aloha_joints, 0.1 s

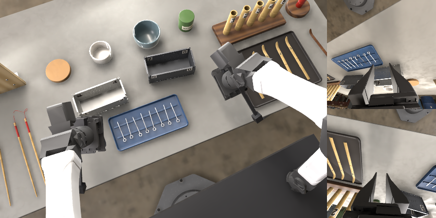R joints 13 15 107 45 99 11, 399 -240 68, 25 -10 -96, 0 99 -10, 25. L joints 9 17 97 49 78 -11, 427 216 106, 26 -25 -93, 39 91 -13, 41. Camera 231 86 924, 25 -12 -96, -44 -90 0
[0.154, 0.289, 1.693, 0.854, 1.363, -0.197, 0.55, 0.226, 0.270, 1.861, 0.780, 1.727, 0.195, 0.34]

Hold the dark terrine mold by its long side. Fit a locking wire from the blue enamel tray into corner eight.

[0.232, 0.328, 1.634, 0.794, 1.300, -0.217, 0.55, 0.315, 0.249, 1.889, 0.732, 1.778, 0.276, 0.34]
